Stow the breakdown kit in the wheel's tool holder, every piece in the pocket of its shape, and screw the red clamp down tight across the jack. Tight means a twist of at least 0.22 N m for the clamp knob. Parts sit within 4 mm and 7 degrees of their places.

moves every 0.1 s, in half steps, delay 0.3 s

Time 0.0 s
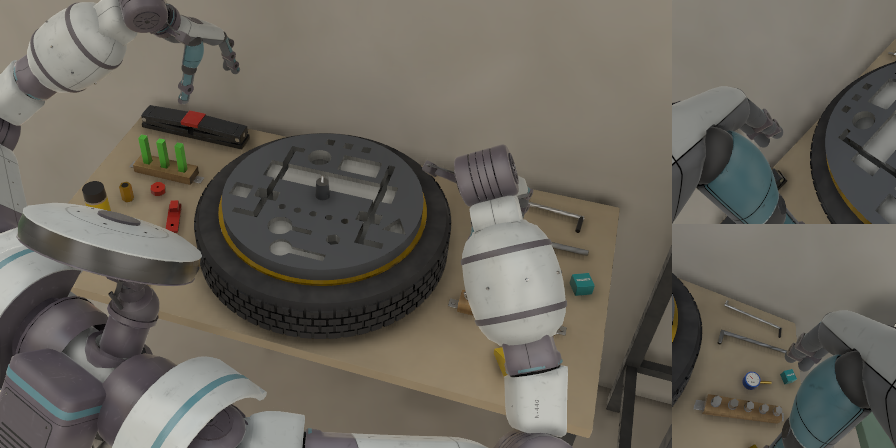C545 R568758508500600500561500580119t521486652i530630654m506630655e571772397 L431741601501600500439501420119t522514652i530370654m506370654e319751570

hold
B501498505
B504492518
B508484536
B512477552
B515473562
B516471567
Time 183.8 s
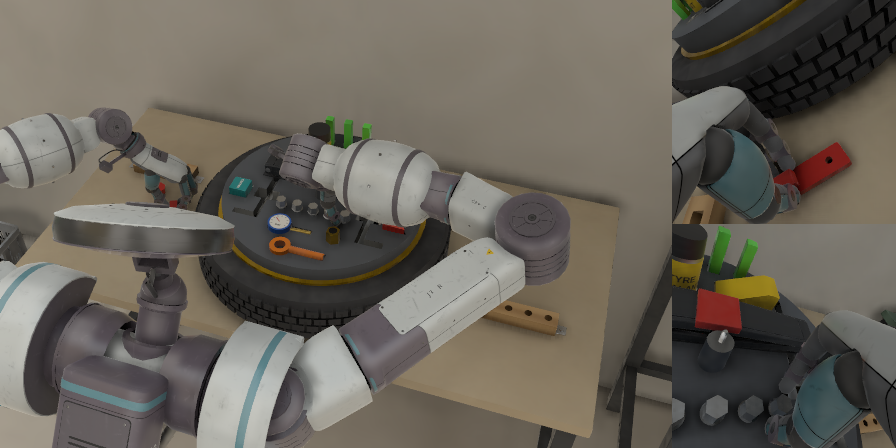C545 R502795558501600502575498566015t522533653i523583655m509554589e576730474 L398833607500600500400500495014t522459653i530424654m506425654e291769533

R514418496500496500500t499497500i499504500e503466474 L535404495500506500500e519472523
R548438493500490500500t500493500i499507500e524482442 L552402493500510500500e531470531
R581466486500486500500t500490500i499510500e543508416 L563406490499510502500e539472536
R602488482499484502500t500489500i499511500e554528402 L571408488499510502500e545472542
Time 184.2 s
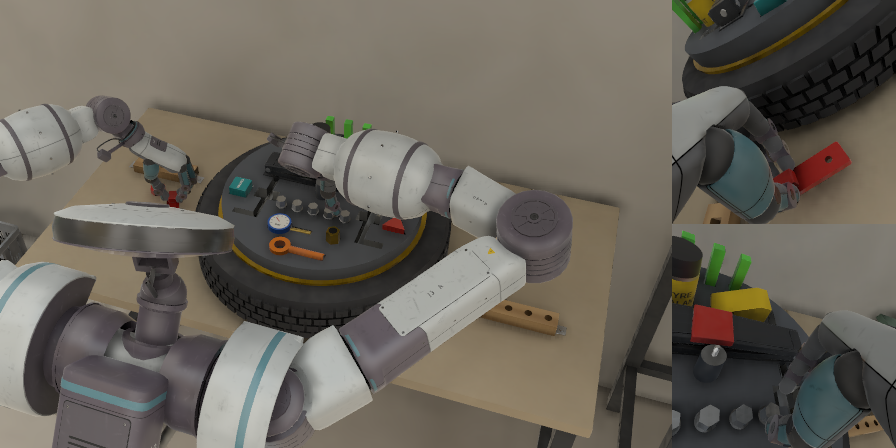C545 R502785558501600503575498566015t522533653i523583655m509554592e576726472 L400823607500600500400500495013t522459653i529424654m506425655e291766533

R606494480500482500500t500489500i499511500e549536397 L576410488500510500500e549470539
R603496480500480500500t500489500i500511500e544540398 L579420487500510500500e556472543
R600494481500480500500i500507500m500500501e540556405 L585428488500510500500e562474544
R603496480500482500500e534562411 L593440486498510499500e568474546
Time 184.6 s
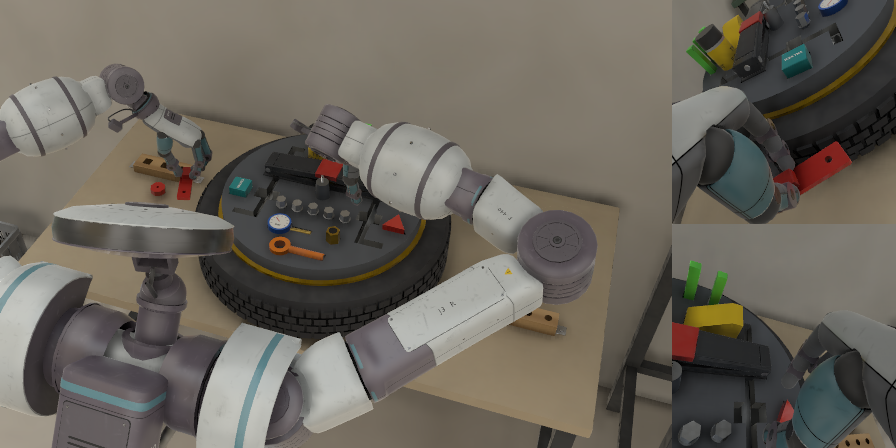C545 R516776556501600502569498572029t522524653i522593655m509555592e583726457 L412803605499600501400499502013t522459653i529424654m506425655e298760540

R608500481500482500500e526548414 L601450484498512499500e575476547
R607498482500482500500e519532414 L606458484500512500500e580480545
R603494480500482500500 L607464482500510500500e588478543
R603494480500482500500 L607466482500510500500e590476540
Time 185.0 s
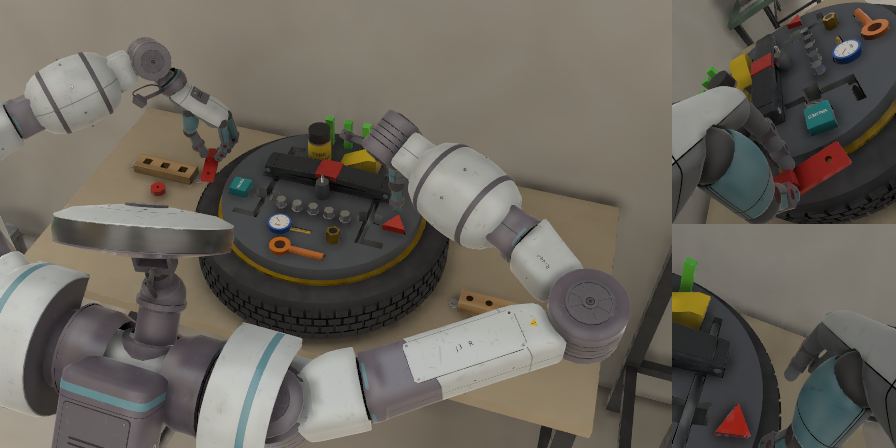C545 R537775552501600502558498581045t522513653i522603655m509554593e591737437 L430787602500600500400500509013t522459653i529424654m506425655e311754549

R603494480500482500500 L608468483501510498500e592476536
R605498481500482500500 L608472483500510500500e594484533
R603496485500482500500 L609468482501510498500e599478528
R598512482500484500500 L608470481501510498500e599478524
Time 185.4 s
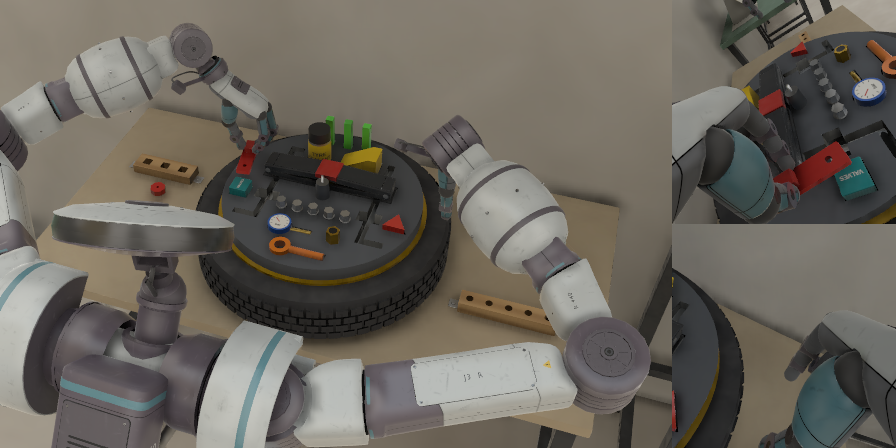C545 R560774548501600501547499588045t522513653i522603655m509555593e594742420 L452779598499600500402499518013t522459653i529424654m506425655e329749558

R581524484500486500500 L607472482501510498500e599484520
R550542489500492500500 L607486482500510500500e600490515
R522540498501496498500 L596500485500508500500e585496509
R504528500 L559530490501506498500e547510506
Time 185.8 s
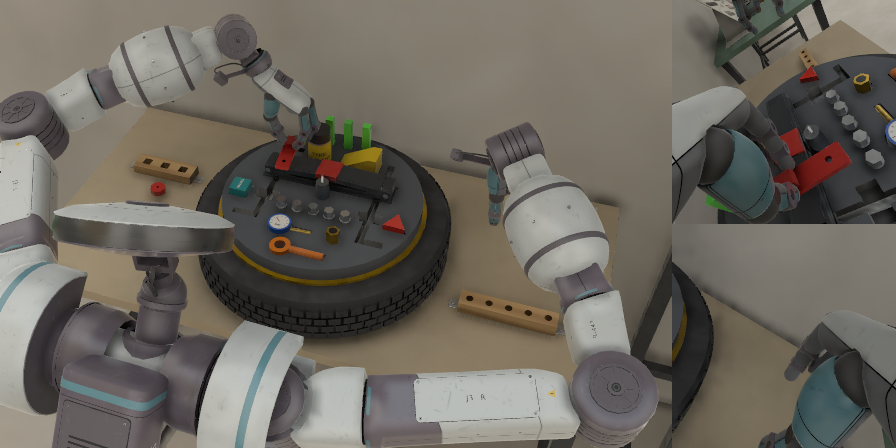C545 R581774544500600501535499594045t522513653i522603655m509555593e595747409 L475773594500600500403500525013t522459653i529424654m506425655e350745564

R500508500 L523542497501502498500
L500530500
hold
hold
